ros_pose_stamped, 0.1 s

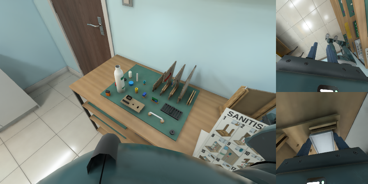R 220 -653 41, 7 13 -99, -87 50 0, 73. L 308 350 415, 0 0 -100, 0 -100 0, 31. Base. Head -12 48. Camera 106 -16 634, 65 -14 -74, -21 -98 0
right_pose: {position: {x: 0.2203, y: -0.6534, z: 0.0407}, orientation: {x: -0.499, y: 0.863, z: 0.040, w: 0.066}}
right_gripper: {position: 0.0732}
left_pose: {position: {x: 0.3079, y: 0.3502, z: 0.4154}, orientation: {x: -1.000, y: 0.000, z: 0.000, w: 0.002}}
left_gripper: {position: 0.0306}
base: {forward: 0.0000, left: 0.0000, turn_left: 0.000}
head: {pan: -0.209, tilt: 0.839}

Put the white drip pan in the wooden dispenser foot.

right_pose: {position: {x: 0.2204, y: -0.6533, z: 0.0407}, orientation: {x: -0.488, y: 0.869, z: 0.039, w: 0.066}}
right_gripper: {position: 0.0696}
left_pose: {position: {x: 0.3081, y: 0.3501, z: 0.4154}, orientation: {x: -1.000, y: 0.000, z: 0.000, w: 0.002}}
